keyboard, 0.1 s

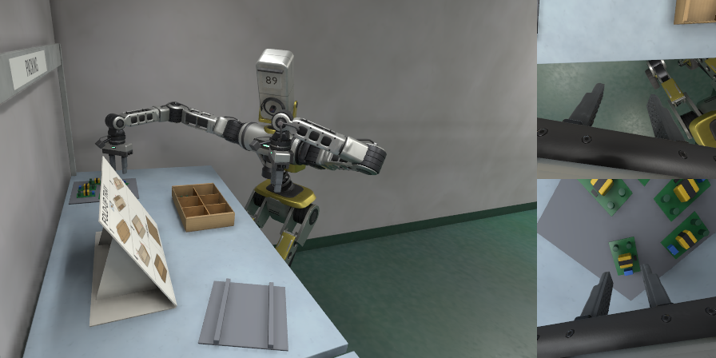R -592 538 1333, 0 100 0, -98 0 18, 40. L 62 404 996, 0 100 0, -15 0 99, 60. Base. Camera 615, 3 36 93, 100 -9 0

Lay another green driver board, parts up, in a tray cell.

R> d1 f17
